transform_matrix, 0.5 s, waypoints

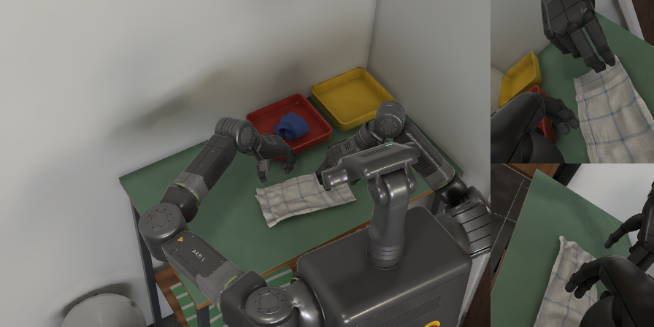R 417 -178 79, 0 1 -100, 30 95 1, 50, tips 15 14 125, 24 79 126, 6 79 125, -10 40 66, -21 39 59. L 518 -47 79, 0 -1 -100, -8 100 -1, 50, tips 15 -14 125, 24 -79 126, 7 -80 125, -10 -40 66, -21 -39 60. Base. Camera -581 574 1588, 58 -29 -76, -45 -89 -1
right matrix: -0.954 0.299 0.003 0.417 0.299 0.954 0.006 -0.178 -0.002 0.006 -1.000 0.079; gripper: 0.050; thumb: 0.015 0.014 0.125; index: 0.024 0.079 0.126; middle: 0.006 0.079 0.125; ring: -0.010 0.040 0.066; little: -0.021 0.039 0.059
left matrix: -0.997 -0.078 0.004 0.518 -0.078 0.997 -0.008 -0.047 -0.004 -0.009 -1.000 0.079; gripper: 0.050; thumb: 0.015 -0.014 0.125; index: 0.024 -0.079 0.126; middle: 0.007 -0.080 0.125; ring: -0.010 -0.040 0.066; little: -0.021 -0.039 0.060
base: 0.000 0.000 0.000

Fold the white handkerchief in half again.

right matrix: -0.987 0.158 0.031 0.426 0.158 0.987 0.002 -0.117 -0.030 0.006 -1.000 0.044; gripper: 0.051; thumb: 0.015 0.014 0.124; index: 0.024 0.079 0.125; middle: 0.006 0.080 0.125; ring: -0.010 0.041 0.066
left matrix: -0.994 0.108 -0.021 0.508 0.108 0.994 -0.005 -0.105 0.021 -0.007 -1.000 0.043; index: 0.024 -0.079 0.125; middle: 0.006 -0.080 0.125
